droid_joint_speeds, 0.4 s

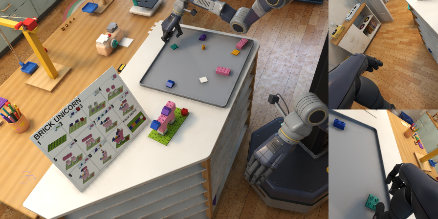R joints 83 42 -22 60 49 -84 -64, 344 -638 63, 0 1 -100, 100 4 0, 27, tips 16 18 107, 16 76 107, 6 44 74, -10 40 66, -22 39 59. L joints 46 52 -52 107 35 -98 26, 516 230 235, 0 0 -100, -100 0 0, 96, tips 15 12 123, 21 -106 124, 4 -106 125, -13 -107 122, -28 -104 102. Torso joints 573. Base. Camera 909 553 1139, -22 -59 -78, -86 49 -14

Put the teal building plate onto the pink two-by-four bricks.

[0.01, 0.06, 0.02, -0.19, 0.04, 0.03, -0.18, 0.72, 0.000, 0.000, 0.000, 0.000, 0.000, 0.000, 0.000, 0.000, 0.000, 0.000, 0.000, 0.000, 0.000, 0.000, 0.000, 0.00, 0.00, 0.00, 0.00, 0.00, 0.00, 0.00, 0.00, 0.000, 0.000, 0.000, 0.000, 0.000, 0.000, 0.000, 0.000, 0.000, 0.000, 0.000, 0.000, 0.000, 0.000, 0.000, 0.000, 0.000, 0.000, 0.000]
